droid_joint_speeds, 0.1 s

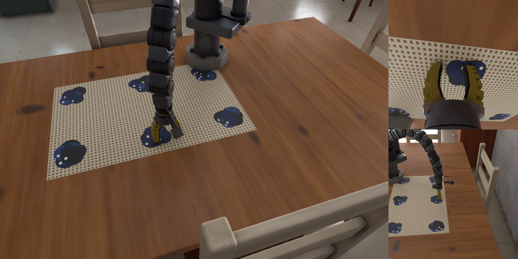R joints -12 21 -1 22 2 9 -36, 430 104 19, 0 0 -100, 76 -66 0, 42. Camera 816 422 576, -59 -34 -74, -51 86 0

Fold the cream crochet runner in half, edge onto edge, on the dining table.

[0.00, 0.00, 0.00, 0.00, 0.00, 0.00, 0.00, 0.55]
